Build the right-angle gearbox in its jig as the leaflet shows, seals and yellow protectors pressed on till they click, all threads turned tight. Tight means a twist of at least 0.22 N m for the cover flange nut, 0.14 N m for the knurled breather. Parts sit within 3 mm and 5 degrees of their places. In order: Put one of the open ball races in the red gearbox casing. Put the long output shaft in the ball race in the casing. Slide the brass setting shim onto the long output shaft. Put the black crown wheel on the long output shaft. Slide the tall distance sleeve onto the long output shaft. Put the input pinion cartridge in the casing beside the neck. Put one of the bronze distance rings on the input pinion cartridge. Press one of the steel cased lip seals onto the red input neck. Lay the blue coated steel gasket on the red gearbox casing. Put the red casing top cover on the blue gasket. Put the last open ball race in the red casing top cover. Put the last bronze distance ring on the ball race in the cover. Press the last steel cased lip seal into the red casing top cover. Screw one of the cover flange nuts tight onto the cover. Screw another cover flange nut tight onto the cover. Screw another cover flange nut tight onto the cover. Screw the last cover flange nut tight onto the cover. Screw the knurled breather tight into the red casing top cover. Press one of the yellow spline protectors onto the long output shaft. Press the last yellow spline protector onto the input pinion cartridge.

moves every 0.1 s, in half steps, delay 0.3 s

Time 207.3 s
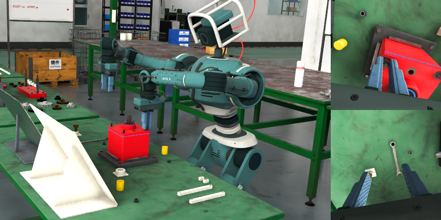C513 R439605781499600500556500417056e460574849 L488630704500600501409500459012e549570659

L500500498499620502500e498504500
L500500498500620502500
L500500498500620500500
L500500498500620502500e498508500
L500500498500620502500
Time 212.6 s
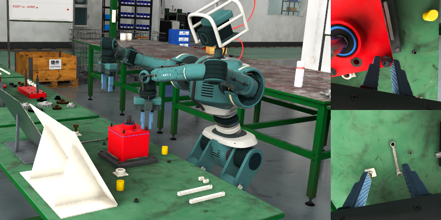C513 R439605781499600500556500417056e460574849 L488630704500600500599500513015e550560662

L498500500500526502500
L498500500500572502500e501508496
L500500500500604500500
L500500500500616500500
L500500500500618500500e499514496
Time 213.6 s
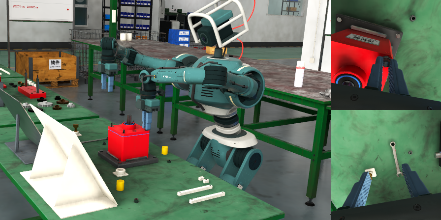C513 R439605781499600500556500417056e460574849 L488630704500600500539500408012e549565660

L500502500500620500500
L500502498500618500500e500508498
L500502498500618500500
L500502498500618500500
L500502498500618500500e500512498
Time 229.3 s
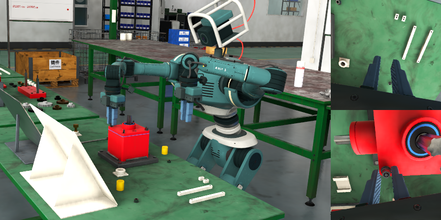C513 R453628712500600501569500427020e458579786 L525606652500600500556500417020e599563647

R500500500
hold
R498500500500528500500
R498500500500574500500e500492500
R498500500500606500500
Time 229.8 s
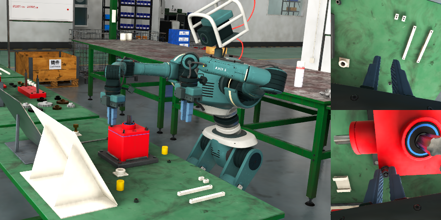C513 R453628712500600501569500427012e458579786 L525606652500600500556500417020e599563647

R498500500500618500500
R498500500502622500500
R499500502502622500500
R499500502502620501500
R499500502502620501500
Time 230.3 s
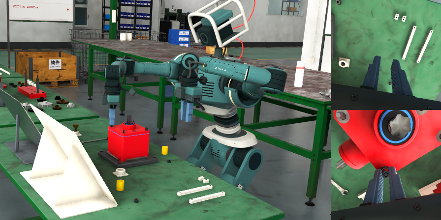C513 R453628711501600500499500400012e458578786 L525606652500600500556500417020e600563647

R499500502502622501500
R499500502502622501500
R499500502502622501500
R499500502502622500500
R499500504502622500500
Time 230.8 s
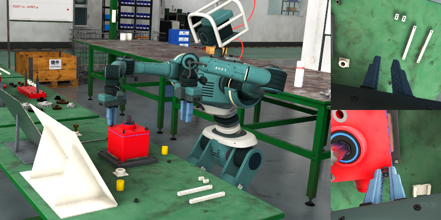C513 R452628711501600501411501455012e458577786 L525606652500600500556500417020e599563647

R501500504502620501500e501486498
R501500504502620500500
R501500504502620500500
R500500502502622500500
R500500502502622500500
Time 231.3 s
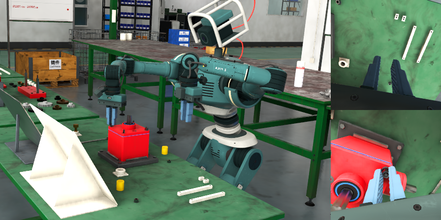C513 R452628711501600500419500558012e458576786 L525606652500600500556500417020e599563647

R500500502502620500500
R500500502502620500500
R500500502502620500500
R500500502502620500500
R500500502502620500500
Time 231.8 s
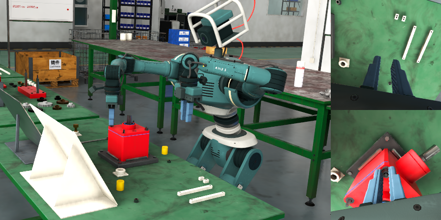C513 R452628711501600500514500599012e458574786 L525606652500600500556500417020e599563647

R500500502502620500500
R500500500502594500500
R500500500502548500500
hold
hold
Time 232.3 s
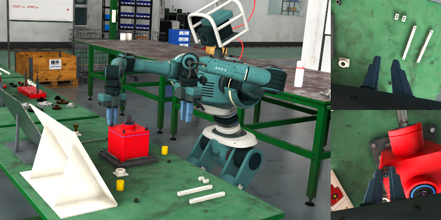C513 R452628712500600500594500534012e459573786 L525606652500600500556500417020e599563647

R500500500500500500510
R500500500500500500508
hold
hold
R500500500500492500500
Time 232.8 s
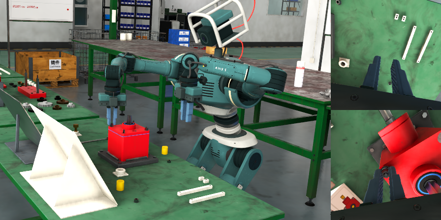C513 R452628712500600501597500523019e459573786 L525606652500600500556500417020e599563647

R500500500500452498500
R500500500500408498500
R500500500500386500500
R500500500500380500500
R502500500500378500500
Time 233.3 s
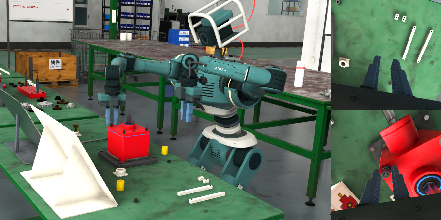C513 R452628712501600501590499545020e459574786 L525606652500600500556500417020e599563647

R500500500500380500500
R500502500500380500500
R500500500500380500500
R500500500498380499500
R500500500498380499500
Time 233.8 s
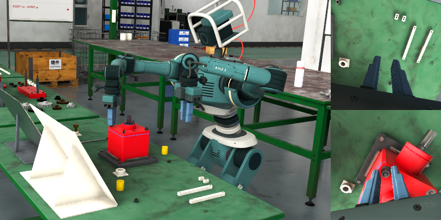C513 R452628712501600501502499600020e459575786 L525606652500600500556500417020e599563647

R500500500500380500500
R500500500500380500500
R500500500500380500500
R500500500500380500500
R500500500500380498500
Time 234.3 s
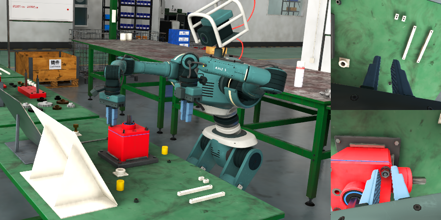C513 R452628712501600501412500548020e458577786 L525606652500600500556500417020e599563647

R500500500500380498500
R500500500500380500500
R500500500498380500500
R500500500500380498500
R500500500500380498500
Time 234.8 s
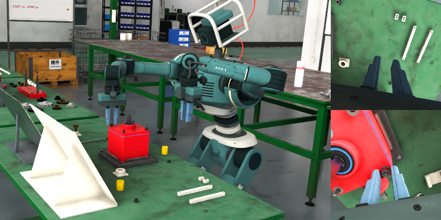C513 R452628712501600501417501445020e458578786 L525606652500600500556500417020e599563647

R500500500500380500500
R500500500500380500500
R500500500500380500500
R500502500500388498500
R500502500500428498500
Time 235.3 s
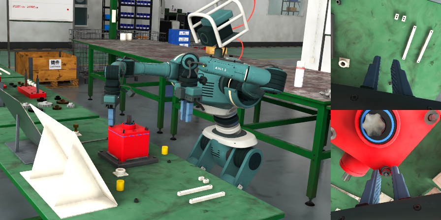C513 R452628712501600501500501400020e458579786 L525606652500600500556500417020e599563647

R500500500500472500500
hold
hold
R500500500500502500480
hold
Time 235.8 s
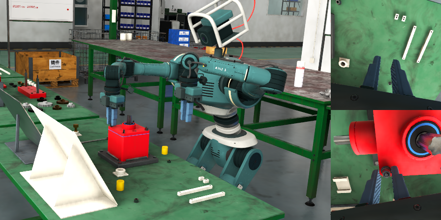C513 R452628712501600501569500427020e458579786 L525606652500600500556500417020e599563647

hold
hold
R500500500500508500500
R500500500500548500500
R498500500500592500500e500490500
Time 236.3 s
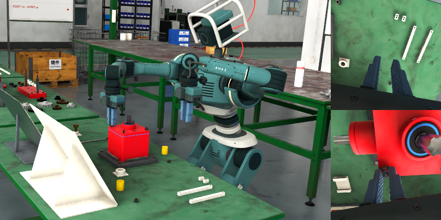C513 R452628712501600501568500427012e458579786 L525606652500600500556500417020e600563647

R498500500500614500500
R498500500500620502500
R498500500502620501500
R499500502502620501500
R499500502502620501500
